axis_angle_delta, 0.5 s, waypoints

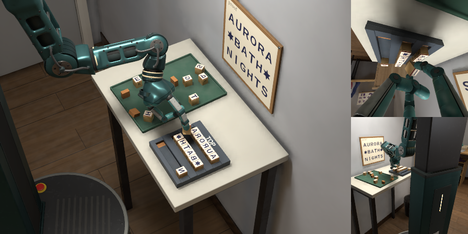R 465 -83 83, 50 -48 -72, 87 32 39, 32, tips 0 30 107, 19 11 156, -19 11 157. Base. Camera 391 -1190 1357, 4 67 -74, 100 -8 -2

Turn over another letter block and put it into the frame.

position: -1.5 -6.6 -1.1; rotation: 0.35 -0.41 -0.84 52.8; gripper: 1.7; thumb: 0.0 0.0 0.0; index: -1.4 -0.8 -0.6; middle: 1.3 -0.8 -0.5
base: 0.0 0.0 0.0
